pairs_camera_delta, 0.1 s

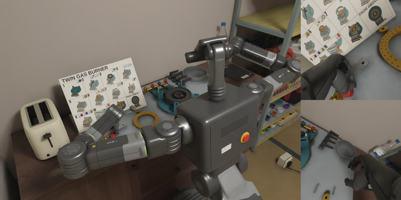R 412 -185 1383, 5 81 59, -29 -55 78, 33, tips 15 23 124, 24 71 126, 7 71 125, -10 40 66, -21 39 60. L -191 167 1205, 6 81 58, 52 47 -71, 8, tips 18 -31 106, 18 -64 108, 7 -44 70, -10 -40 61, -21 -40 56. Base. Camera 847, -5 -81 -59

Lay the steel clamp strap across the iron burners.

R: position x=+0 y=+0 z=-1 rotation rx=+0.1 ry=+0.0 rz=+0.0 grip=+1 thumb thumb_x=+0 thumb_y=+0 thumb_z=+0 index index_x=+0 index_y=+0 index_z=+0 middle middle_x=+0 middle_y=+0 middle_z=+0 ring ring_x=+0 ring_y=+0 ring_z=+0 little little_x=+1 little_y=+0 little_z=+0 | L: position x=-3 y=-16 z=-12 rotation rx=+0.1 ry=-0.3 rz=-0.1 grip=-8 thumb thumb_x=+0 thumb_y=-4 thumb_z=-2 index index_x=+0 index_y=+6 index_z=-3 middle middle_x=+0 middle_y=+0 middle_z=-3 ring ring_x=+0 ring_y=+0 ring_z=-3 little little_x=+0 little_y=+0 little_z=-2 | base forward=+0 left=+0 turn_left=+0.0
